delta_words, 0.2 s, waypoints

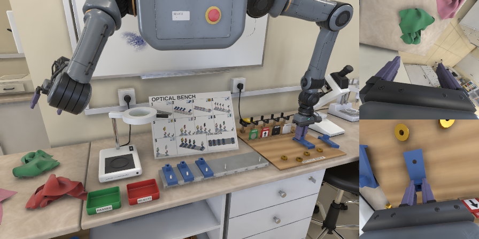R 616 522 998, 0 100 0, -95 0 -30, 18. L -583 306 883, -56 82 -8, -65 -50 -58, 94. Base. Camera 562, -1 39 92, 100 2 0

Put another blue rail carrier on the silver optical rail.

R left 10 up 12 near 4 close 18 B500500500
